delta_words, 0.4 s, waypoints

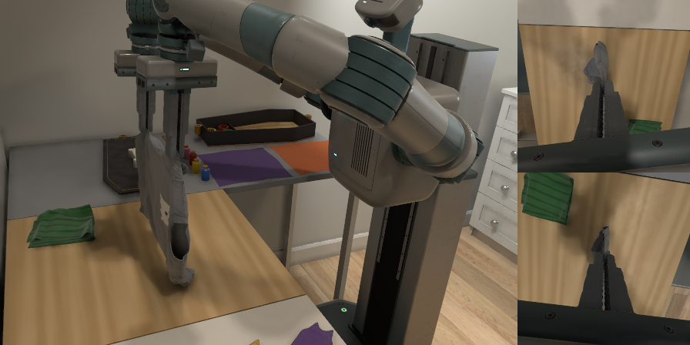R -236 384 1050, -5 100 -2, 91 6 41, 4. L -132 341 813, -5 100 -2, -83 -5 -56, 4. Base. Camera 1423, 2 42 91, 100 -6 0

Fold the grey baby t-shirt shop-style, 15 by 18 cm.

R left 32 down 29 near 13 tipaway 0 close 1 L left 30 down 27 near 14 tipaway 0 close 4 B500500500
